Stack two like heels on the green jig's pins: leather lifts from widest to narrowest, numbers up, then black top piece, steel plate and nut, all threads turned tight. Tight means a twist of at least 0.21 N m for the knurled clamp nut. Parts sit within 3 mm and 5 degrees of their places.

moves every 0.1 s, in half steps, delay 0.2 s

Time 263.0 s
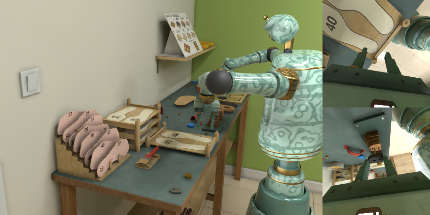C517 R593626710476577441593500463039e676568755 L557634602500600500600500498050e556563531

hold
R497504490503496500500
R493510477504494502500
R489514465507490502500
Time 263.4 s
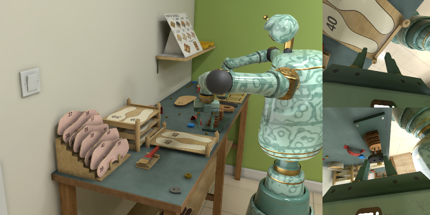C517 R593626710476578442593500463039e676568755 L557634602500600500600500498050e556563531

R487514459508488504500
R488516461508488504500
R491516471505492503500
R496516485
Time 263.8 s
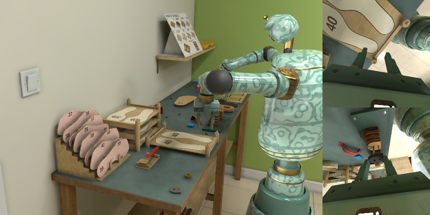C517 R591629703480580444595503470039e669567756 L557634602500600500600500498050e556563531

R500514494
R502514499
R500514500
R500514500
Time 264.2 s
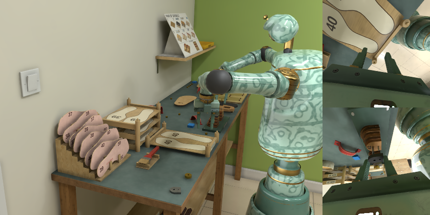C517 R590633700480581445596505473039e665567755 L557634602500600500600500498050e556563531

R502516499
hold
R503504500
hold
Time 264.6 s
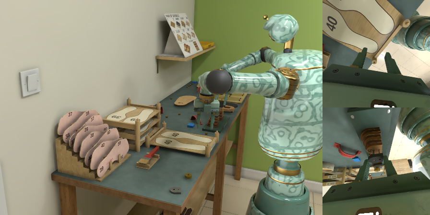C517 R589636700480581445596505472038e665568755 L557634602500600500600500498050e556563531

hold
R503504497
R503508495
R505516496497498497500
R503524497495498497500
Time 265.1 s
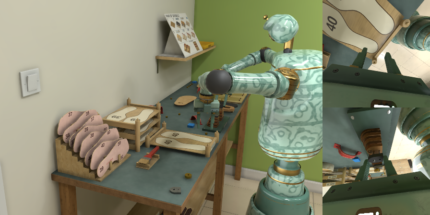C517 R589636700480581445596505472038e665569755 L556634602500600500600500498050e556563531

R503526500491500495500
R503524500491500495515
hold
R500502500
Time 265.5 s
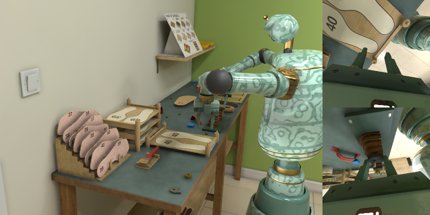C517 R589641700481579441596502472044e663571755 L557634602500600500600500498050e556563531

hold
hold
R501496502
R501492502
R502476499
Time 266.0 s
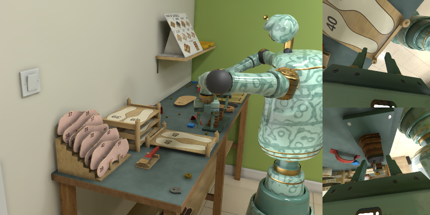C517 R590641700482578440596501473054e663572755 L557634602500600500600500498050e556563531

R502456499499500498500
R500432500
R499416498
R500420497e513470500
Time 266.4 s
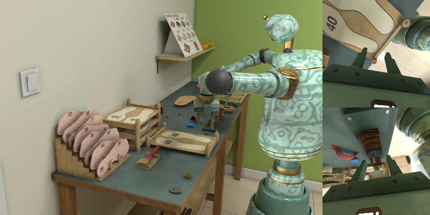C517 R590635700482578440596500472054e664570755 L557634602500600500600500498050e556563531

R502434499
R500462500
R500486500
hold
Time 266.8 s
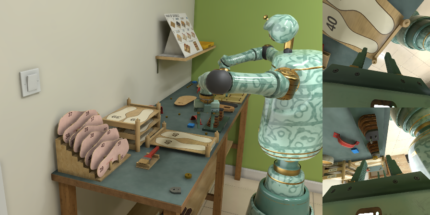C517 R590621700482578440596500472054e667565755 L557634602500600500600500498050e556563531

hold
B500502500
B500507500
B500515500
B500523499
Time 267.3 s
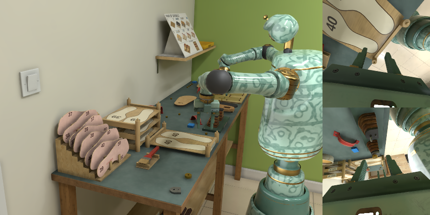C517 R590619700483578440596500473054e667564755 L557634602500600500600500498050e556563531

B500531499
B500537499
B500544499
B500549499
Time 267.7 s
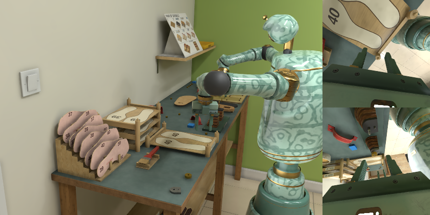C517 R587619692483578440596500472054e664564747 L553634594500600500600500498050e553563523

B500554499
B500558499
B500561499
B500563499
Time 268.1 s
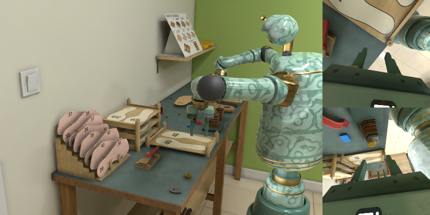C517 R579619674482578440596500472054e657564729 L546634576500600500600500498050e545563505

B500563499
B500562498
B500561498
B500558499
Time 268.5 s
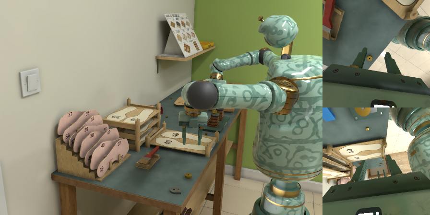C517 R570619650482578440596500472054e648564705 L536634552500600500600500498050e535563481

B500555499
B500550499
B500545499
B500538499
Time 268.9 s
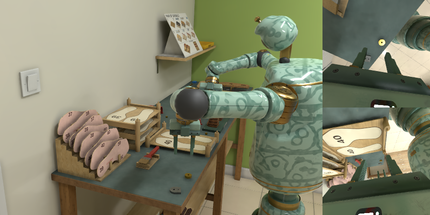C517 R561619628482578440596500471054e639564682 L527634529500600500600500497050e526563459

B500531499
B500524499
B500517500
hold
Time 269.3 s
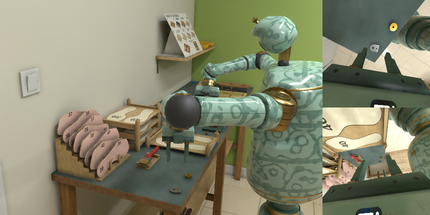C517 R555619612482578440596500471054e633564667 L521634515500600500600500497050e519563444

hold
hold
hold
hold
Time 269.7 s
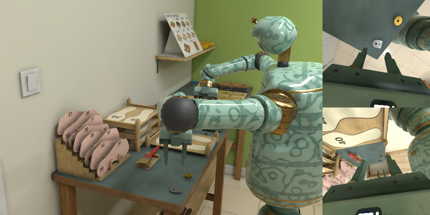C517 R553619608482578440596500471054e632564663 L519634511500600500600500497050e518563440

R499500490504494505500 L500508497
R500504484508486509500 L503520497
R498508473513474518500 L503538495
R495510463518460524500 L502554490500498500500
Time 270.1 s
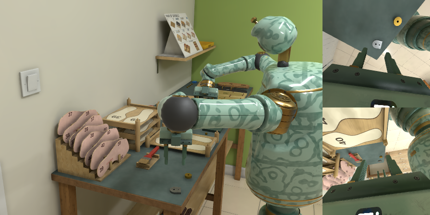C517 R553619608482578440596501473054e631564663 L519635511500600500600500497050e518563440

R496514451523448530500 L502566490
R495516447525440536497 L504572489
R495516444525434539500 L504566492
R496516446527428538500 L503554495500498500500
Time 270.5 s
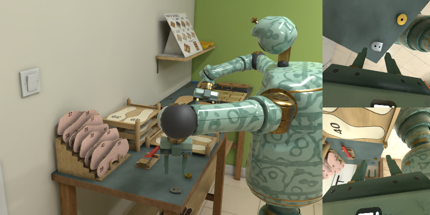C517 R553622601484582446598519500054e625564662 L520645509500600500600500498050e517569440

R496514446527424538500 L502542496
R493514445524420538500e439494483 L502532496
R493516445522418536500 L502522499
R495516444524418535497 L500516500501500502460
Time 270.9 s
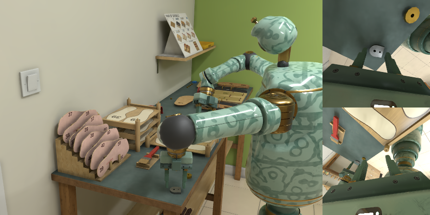C517 R551625590486588455576539552051e614564660 L520657508500600500600500498050e517576441

R496514446524418532500 L500508500500500500460
R495514447522420529500 L500504500500500500461
R491516445520418527500
R491516445519418526500
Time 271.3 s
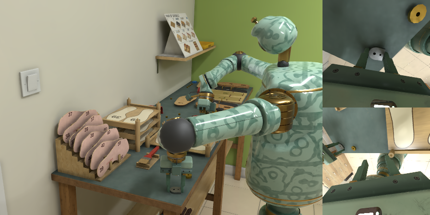C517 R550629579489592463523539589048e600563655 L520661508500600500600500499039e517578441

R488514445519418523500
R483516446521418522497 L502502499
R479516447520416520500 L502496499
R479516447518416519497 L499488498
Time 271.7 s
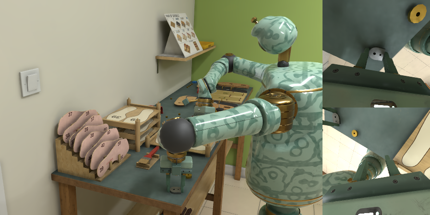C517 R548632567492595471462524589048e585565646 L520661508500600500600500498039e517578441

R479514447517414514500 L496468501
R481516446517414514500 L487450503
R478516446516412513500 L464436507
R479516447516412510500 L438430510
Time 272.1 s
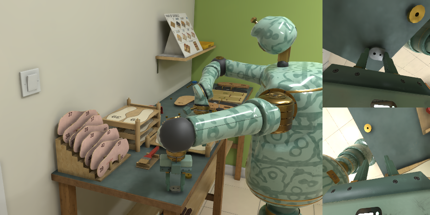C517 R544636556495598481415506552044e572568633 L520658508500600500600500499039e517577441

R477516448515410508500 L412430514
R479516447514410507497 L398436518
R477514448514412504500 L408446518
R480512451513416503500 L428460514
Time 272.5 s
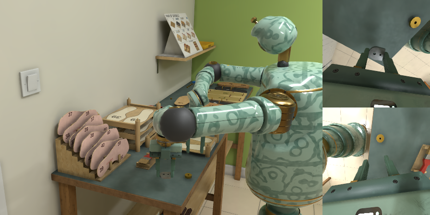C517 R539639545497599490400497491044e563572618 L508644510501600500600499498039e517570441

R484512459508430501500 L461478507
R489510468506446500500 L487490503
R493504482504470502500
hold
